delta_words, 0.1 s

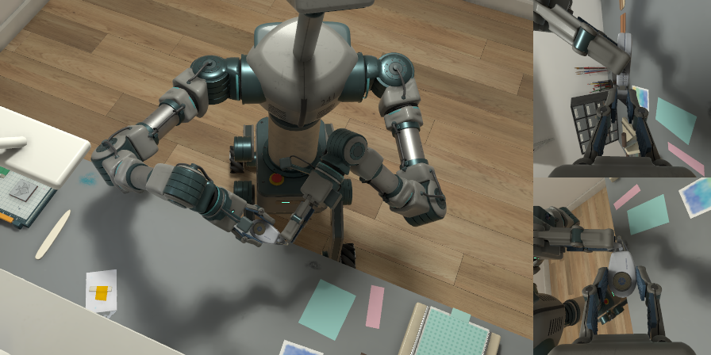R -8 1183 647, 65 76 0, -51 43 -75, 41. L 54 1181 637, -55 43 -72, 25 90 35, 13. Base. Camera 1361, 0 84 55, 100 0 0

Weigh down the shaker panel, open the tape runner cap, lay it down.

R right 1 cw 1 close 10 L left 3 up 1 away 4 tipnear 2 ccw 8 tipright 3 close 4 B500500500
